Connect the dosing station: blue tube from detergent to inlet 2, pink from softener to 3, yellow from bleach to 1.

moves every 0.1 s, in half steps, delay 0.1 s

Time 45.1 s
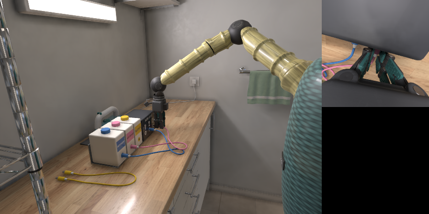C516 R496607532498600501534500594014e599488527

R479500505
R479500505
hold
hold
hold
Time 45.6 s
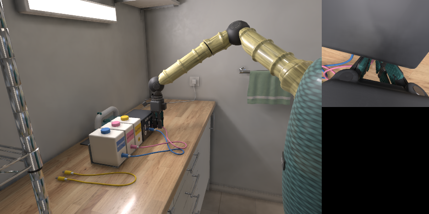C516 R494607533499600500534500594014e597489526

hold
R496500501
R501498497e515502505
R503498497e515502505
Re508500504
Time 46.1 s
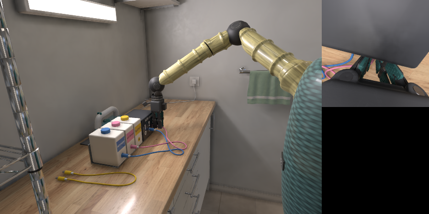C516 R494607533498600501534500594014e598489527

hold
R503498497
R501498497
R501498497500500500500
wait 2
R502498499500500500516
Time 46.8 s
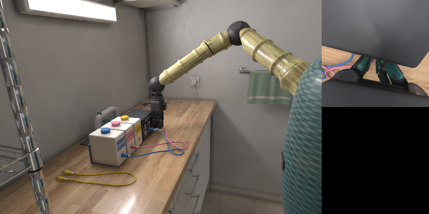C516 R494607533498600501534500594014e598489527

hold
hold
hold
hold
R499498496
hold
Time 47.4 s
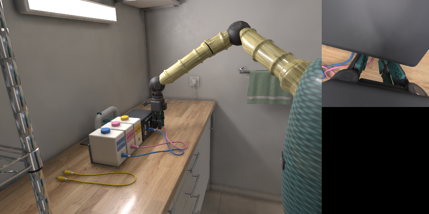C516 R494607533498600501534500594031e599489527

hold
hold
R506482498499498498500
R515464495
R530456470499500496500
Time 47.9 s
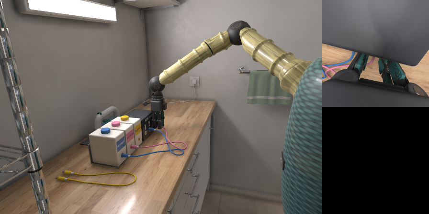C516 R495604533499600500534500594031e601487526

R534460441e531468491
R508472410499498498500e502468480
R480488390e465470468
R464500379e441472459
R459500377499498498500e433474456
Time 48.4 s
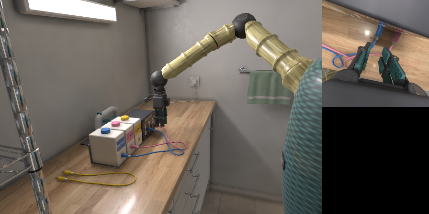C516 R496597512500600500533500594031e597478520

R459500379e431478454
R457500379498498501500e430482453
R457500377498498501500e431482448
R457500379500498500500e431484444
R457500377e430488440
